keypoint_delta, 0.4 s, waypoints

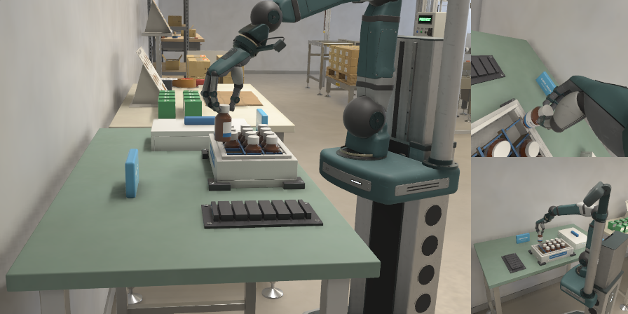R -24 211 1266, -1 100 -1, -90 -1 -43, 21, tips 15 27 124, 21 63 125, 4 63 125. Base. Camera 393, 0 26 97, 100 -2 0

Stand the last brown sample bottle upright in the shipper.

R527508511488499496515500509t501512497i499493498m501497498 B500500500
